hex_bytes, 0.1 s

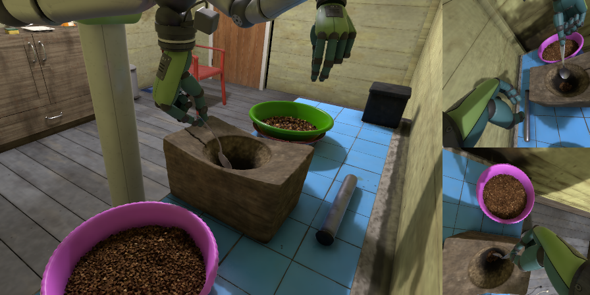R -33 210 489, 52 78 36, -69 62 -36, 0, tips 15 40 124, 17 51 125, 6 45 63, -10 43 56, -22 42 51. L 213 142 607, 1 100 0, 11 0 99, 23, tips 15 -28 125, 23 -66 126, 6 -66 125, -10 -40 66, -21 -39 59. Camera 448, 2 48 87, 100 -4 0

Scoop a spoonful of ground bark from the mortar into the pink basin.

8098248667C77FF805FF1800800800800800800800800800800800800800800800800800800800800800C22800800800800800800800800800800800800800800800
